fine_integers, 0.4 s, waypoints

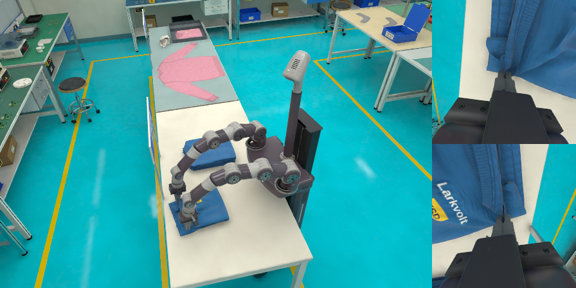R 629 -114 47, 13 0 -99, 99 0 13, 5. L 633 110 54, 14 0 -99, -99 -1 -14, 4. Base. Camera 776 1113 1536, -24 -71 -66, -93 36 -4
62937,-11424,4654,21513,21614,1382,452,63261,10960,5389,-21539,21434,-1558,388,0,0,0

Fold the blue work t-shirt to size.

64413,-11603,3728,21484,21581,1419,0,64490,11176,4903,-21526,21414,-1692,0,-30,-7,-1
